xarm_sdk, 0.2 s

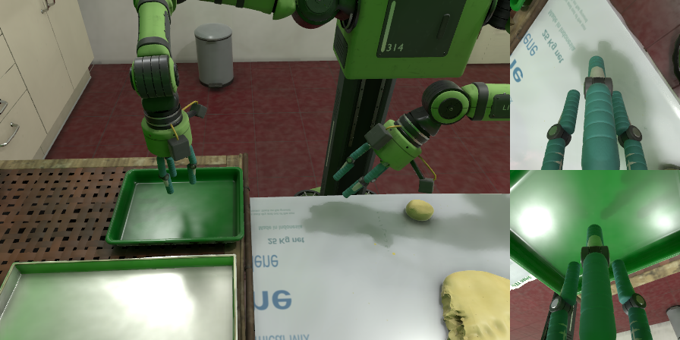R 331 -503 81, -1 3 -100, 0 -100 -3, 43. L 359 -163 79, 7 -62 -78, -96 18 -22, 39. Camera 903 -370 611, -75 3 -67, 4 100 0
right.set_servo_cartesian([331.1, -502.9, 80.9, -178.3, 0.6, -0.2])
right.set_gripper_position(355)
left.set_servo_cartesian([359.1, -163.1, 79.3, -164.1, -35.6, -110.0])
left.set_gripper_position(324)

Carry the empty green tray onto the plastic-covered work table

right.set_servo_cartesian([325.0, -573.5, 76.0, -169.4, 0.2, -0.1])
left.set_servo_cartesian([355.9, -244.2, 70.3, -135.4, -28.2, -151.4])
